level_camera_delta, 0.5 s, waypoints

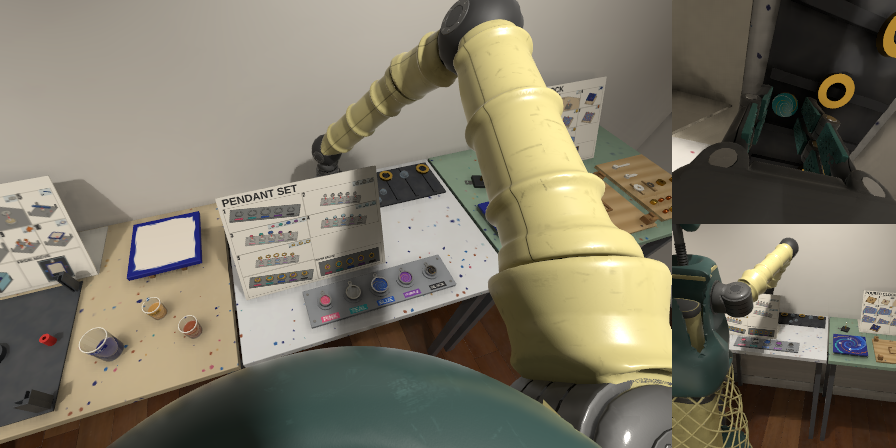R -24 785 716, 1 100 0, -29 0 96, 41. Base. Head -16 51. Camera 1639, 0 78 63, 100 0 0

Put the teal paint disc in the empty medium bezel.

R500506500 B500500500
